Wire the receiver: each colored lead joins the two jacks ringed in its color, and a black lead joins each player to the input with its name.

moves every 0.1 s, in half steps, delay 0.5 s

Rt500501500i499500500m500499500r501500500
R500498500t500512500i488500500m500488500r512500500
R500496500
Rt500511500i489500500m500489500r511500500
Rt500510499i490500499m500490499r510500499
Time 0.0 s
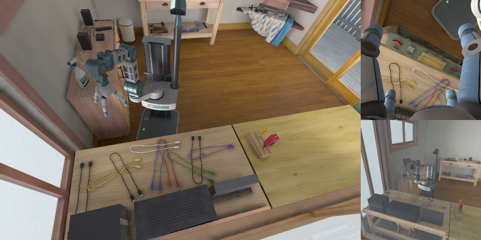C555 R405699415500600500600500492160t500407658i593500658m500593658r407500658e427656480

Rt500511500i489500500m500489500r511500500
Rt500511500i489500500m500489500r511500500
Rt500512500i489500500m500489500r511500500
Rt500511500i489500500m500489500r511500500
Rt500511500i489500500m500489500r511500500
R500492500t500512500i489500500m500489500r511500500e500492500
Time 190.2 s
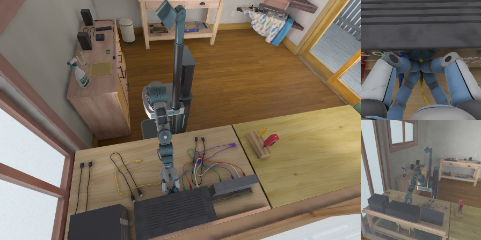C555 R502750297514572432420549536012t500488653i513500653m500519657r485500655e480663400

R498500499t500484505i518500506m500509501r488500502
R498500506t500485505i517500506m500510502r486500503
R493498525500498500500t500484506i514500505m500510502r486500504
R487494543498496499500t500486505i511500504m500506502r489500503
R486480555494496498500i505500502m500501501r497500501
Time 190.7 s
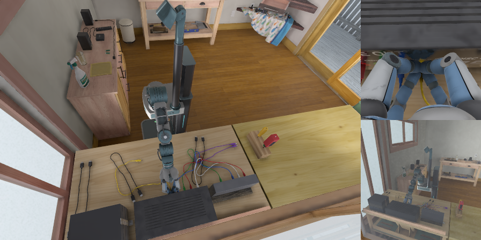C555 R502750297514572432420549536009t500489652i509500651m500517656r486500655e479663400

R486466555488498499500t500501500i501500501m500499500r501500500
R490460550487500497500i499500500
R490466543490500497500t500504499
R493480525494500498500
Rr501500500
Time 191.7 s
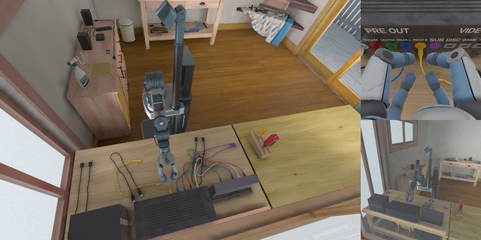C555 R498741313517564425421554529035t500473658i527500658m500527658r473500658e474652415

R414518477500480500500
R401518472500474500500
R393516472500472500500
R391516472498472499500
R393524472500472497500
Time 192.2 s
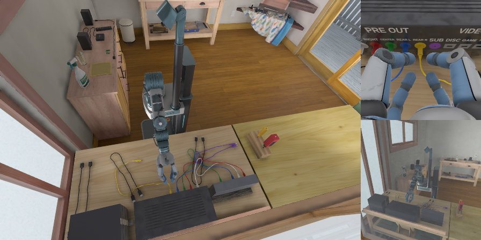C555 R496742313519564426420554527037t500472658i528500658m500528658r472500658e472652414

R398534472501472498500
R417536477500478500500
R441532485498484499500
R470518493
R488508499
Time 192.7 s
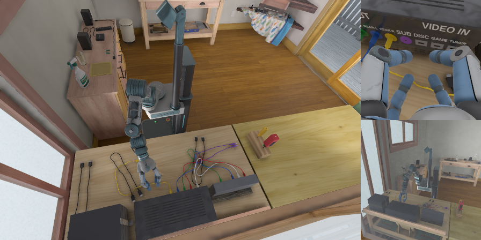C555 R470747305535564432416554508048t500466658i534500658m500534658r467500658e444662403

hold
R502498501500500500500
hold
R500500500
R500506500
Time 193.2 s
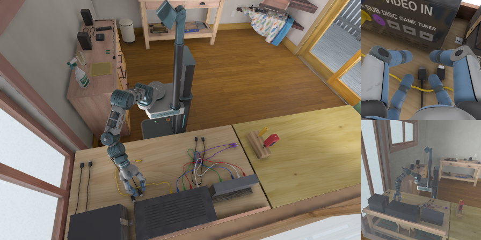C555 R454754301545564438416554495048t500466658i534500658m500534658r467500658e431672398

R500516497
R499528494
R501536496500502500500
R500536497
R500530500
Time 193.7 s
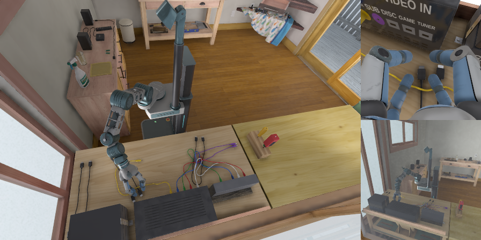C555 R454754301545564438416554495048t500466658i534500658m500534658r467500658e431672398

R499522502t500512500i488500500m500488500r511500500
R499514502t500504498i495500498m500495498r505500498
R500508500t500505498i492500497m500493497r508500497
Rt500505498i492500497m500493497r508500497
R500504500m500493499
